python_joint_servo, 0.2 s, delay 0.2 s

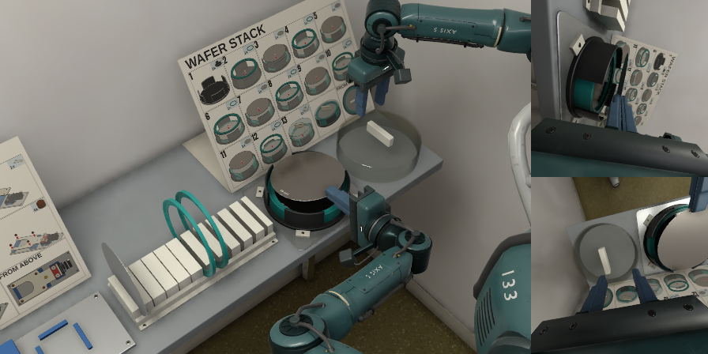R joints 100 51 -98 79 -84 91 -139, 535 -333 1041, 1 1 -100, 24 97 1, 44. L joints 64 -2 -103 91 -19 -82 9, 496 -147 963, 95 -26 -16, 16 -5 99, 0. Torso joints 429. Base. Camera 83 564 1920, 42 -52 -74, -79 -61 -2
right.servo_j([1.748, 0.884, -1.702, 1.374, -1.460, 1.588, -2.420])
right.gripper.move(0.044)
left.servo_j([1.110, -0.034, -1.806, 1.587, -0.331, -1.431, 0.161])
left.gripper.move(0.000)
torso.move(0.429)
base.move(0.000, 0.000, 0.000)

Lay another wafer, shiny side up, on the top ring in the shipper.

left.servo_j([1.071, -0.039, -1.837, 1.533, -0.385, -1.397, 0.205])
